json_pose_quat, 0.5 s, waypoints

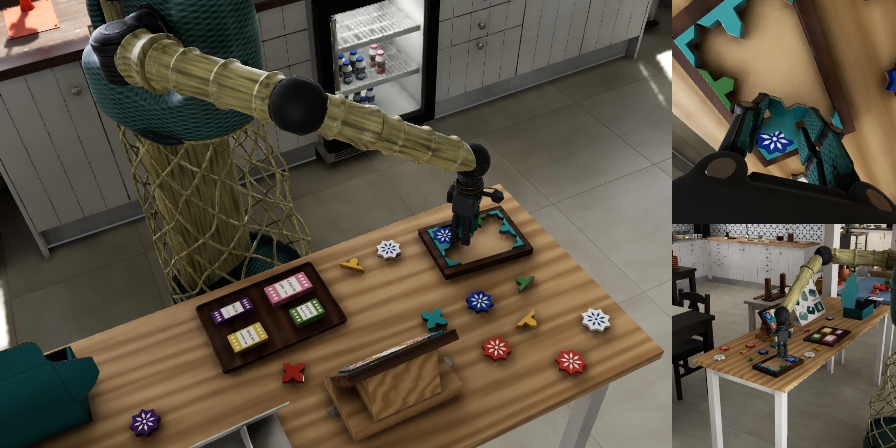R 784 174 847, -1 -1 -100, 26 -97 0, 48. Base. Camera 1427 -950 2134, -50 51 -70, 75 66 -6
{"arm": {"position": [0.784, 0.174, 0.847], "rotation": [0.002, 0.992, 0.129, -0.004], "gripper": 0.048}, "base": [0.000, 0.000, 0.000]}

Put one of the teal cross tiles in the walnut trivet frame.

{"arm": {"position": [0.785, 0.175, 0.839], "rotation": [0.002, 0.992, 0.128, -0.003], "gripper": 0.037}}
